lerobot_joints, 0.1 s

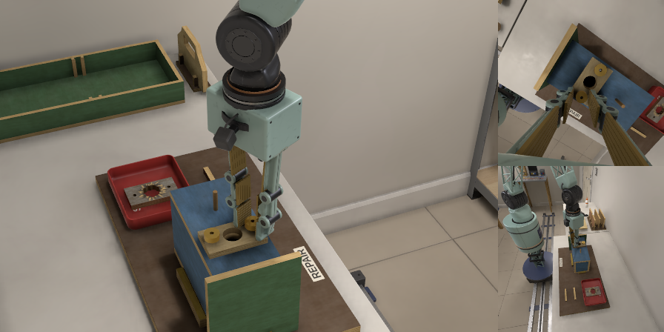R joints 41 27 128 0 25 113, 466 -375 205, 0 0 -100, 44 -90 0, 35. Torso joints 163. Camera 834 547 1094, -29 -73 -62, -93 37 0
{"j1.pos": 40.7, "j2.pos": 26.9, "j3.pos": 128.1, "j4.pos": 0.1, "j5.pos": 24.9, "j6.pos": 112.9, "grip.pos": 20, "t1.pos": 163.1}

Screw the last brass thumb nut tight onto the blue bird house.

{"j1.pos": 40.8, "j2.pos": 26.9, "j3.pos": 128.0, "j4.pos": 0.2, "j5.pos": 24.9, "j6.pos": 92.3, "grip.pos": 20, "t1.pos": 163.1}
